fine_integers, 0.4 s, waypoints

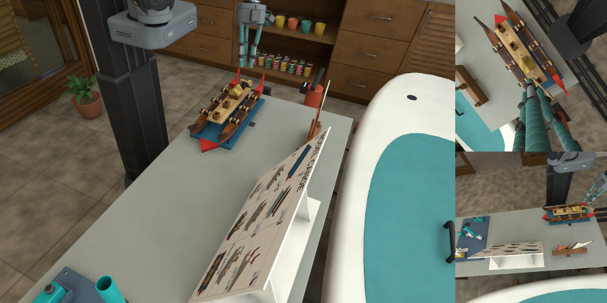R 390 103 183, 9 -31 -95, -99 -11 -5, 26. Base. Camera 770 -846 685, -31 66 -68, 90 44 2
39003,10333,18257,21774,-19674,4133,2599,0,0,0

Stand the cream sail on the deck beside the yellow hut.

44611,7539,22042,26064,-14659,3785,2599,1,-7,0
